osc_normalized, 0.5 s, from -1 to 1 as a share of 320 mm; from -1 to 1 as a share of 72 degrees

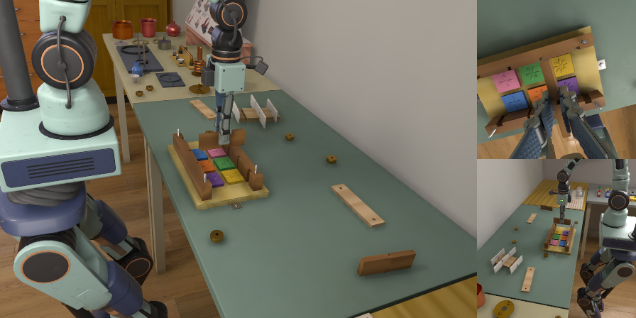R 344 -44 133, 0 -1 -100, -1 -100 1, 11. Base. Camera 39 -813 564, 36 78 -51, 92 -38 6

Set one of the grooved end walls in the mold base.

[0.001, 0.382, -0.067, -0.003, -0.003, 0.007, 1.00, 0.000, 0.000, 0.000]
